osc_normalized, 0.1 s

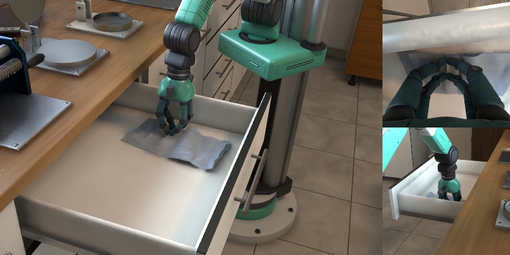R 569 236 754, 12 7 -99, -51 86 0, 0, tips 18 -7 148, 18 8 148, -18 6 147, -18 -5 147. Camera 1143 1090 1433, -50 -67 -55, -82 57 5

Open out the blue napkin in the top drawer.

[0.000, 0.000, 0.000, 0.000, 0.000, 0.000, 1.00, 0.000, -0.047, 0.010, 0.000, 0.053, 0.013, 0.000, 0.053, 0.013, 0.000, -0.056, 0.016]
